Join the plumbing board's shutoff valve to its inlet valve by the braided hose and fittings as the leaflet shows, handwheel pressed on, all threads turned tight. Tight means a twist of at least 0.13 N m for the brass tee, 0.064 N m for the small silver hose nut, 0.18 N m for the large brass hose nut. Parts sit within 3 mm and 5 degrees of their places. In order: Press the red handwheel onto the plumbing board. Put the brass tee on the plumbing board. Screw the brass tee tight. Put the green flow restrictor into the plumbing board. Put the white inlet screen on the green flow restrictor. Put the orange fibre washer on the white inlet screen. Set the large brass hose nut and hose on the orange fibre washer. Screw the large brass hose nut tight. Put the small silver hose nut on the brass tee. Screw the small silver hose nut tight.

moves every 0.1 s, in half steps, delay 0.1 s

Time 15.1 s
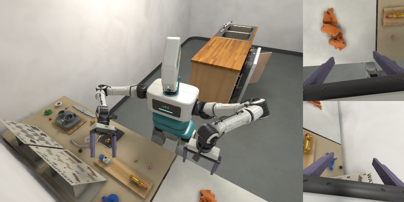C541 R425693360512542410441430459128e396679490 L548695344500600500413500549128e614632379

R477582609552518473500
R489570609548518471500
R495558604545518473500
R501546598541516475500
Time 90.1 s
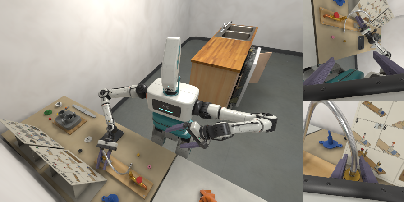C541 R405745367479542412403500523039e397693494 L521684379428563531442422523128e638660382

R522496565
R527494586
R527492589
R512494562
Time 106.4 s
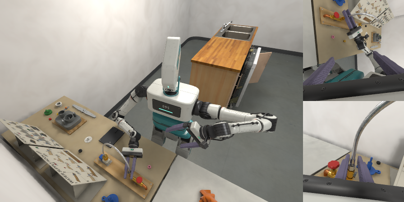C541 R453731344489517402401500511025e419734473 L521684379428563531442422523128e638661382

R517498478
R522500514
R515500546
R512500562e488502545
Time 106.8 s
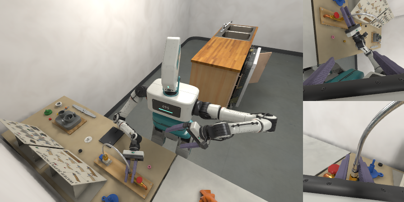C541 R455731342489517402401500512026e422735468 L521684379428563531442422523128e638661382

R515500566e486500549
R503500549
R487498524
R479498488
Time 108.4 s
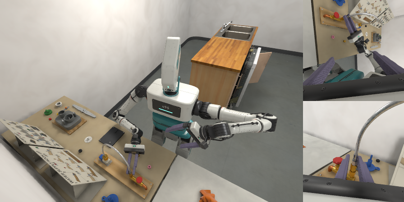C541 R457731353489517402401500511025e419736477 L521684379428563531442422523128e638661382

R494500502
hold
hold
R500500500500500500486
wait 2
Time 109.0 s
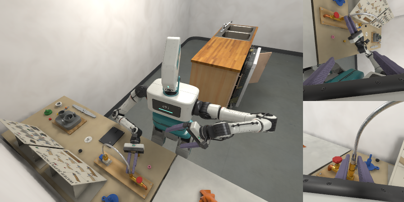C541 R456731354489517402401500511025e418735478 L521684379428563531442422523128e638661382

hold
hold
hold
hold
R500500500500510500495
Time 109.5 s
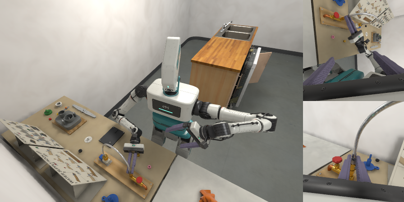C541 R456731354489517402401500511016e418735478 L521684379428563531442422523128e638661382

R500500500500522500500
R500500500500530500500
R500500500500532500500
R500500500499530498500
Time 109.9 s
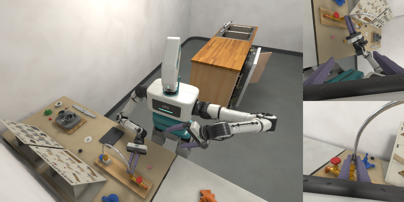C541 R455731354473517405404500527017e426741474 L521684379428563531442422523128e638661382

R498500501499530498500e557524459
R501500502502522499500
hold
hold
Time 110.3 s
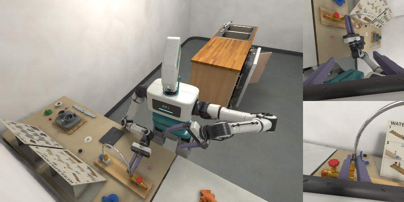C541 R455731354457517412410500544018e437746466 L521684379428563531442422523128e638660382

R503500500500500500517
hold
hold
hold
hold
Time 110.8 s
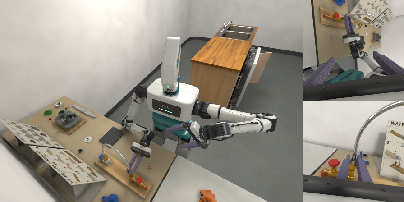C541 R455731354456518412410500544032e437746465 L521684379428563531442422523128e638661382

hold
hold
R503498508
R506494518502498499526
R508490531509492499500
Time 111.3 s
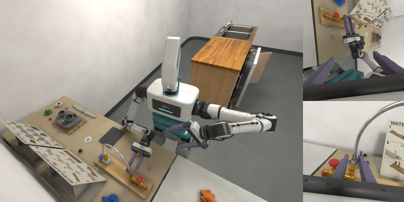C541 R456731354456518412410500544034e438746466 L521684379428563531442422523128e638661382

R509486540516484498500
R503484539522474497500
R497482537527464496500
R494482533528458497500e406432530
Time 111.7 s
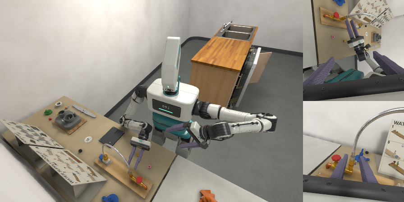C541 R457728362467528410406498533049e431744470 L521684379428563531442422523128e638661382

R493484532525456497500e404418541
R494484533521454495500
R497484534517454496500
R496484530511464495500
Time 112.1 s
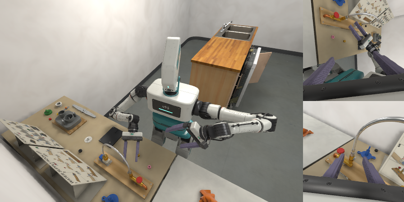C541 R456725369494544410400496505060e411727480 L521684379428563531442422523128e638661382

R498488521507476495500
R498494511502486496500
R500498503500494497500
hold
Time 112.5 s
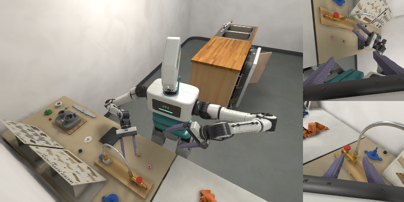C541 R455722375517550415402500480060e404715490 L521684379428563531442422523128e638661382

R500502500
hold
hold
hold
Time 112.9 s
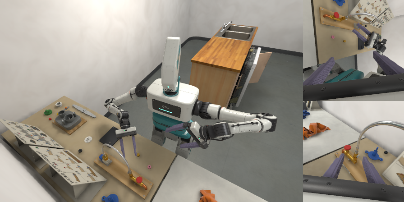C541 R455722375518550415402500480060e404715490 L521684379428563531442422523128e638661382

hold
hold
hold
hold
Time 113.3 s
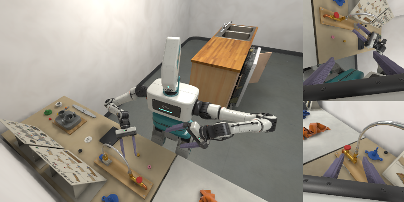C541 R455722375518550415402500480060e404715490 L521684379428563531442422523128e638661382

hold
hold
hold
hold
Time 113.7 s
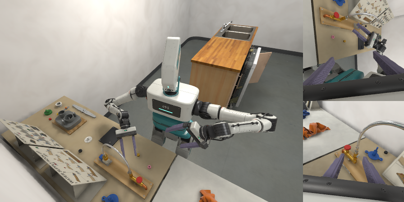C541 R455722375518550415402500480060e404715490 L521684379428563531442422523128e638661382

done
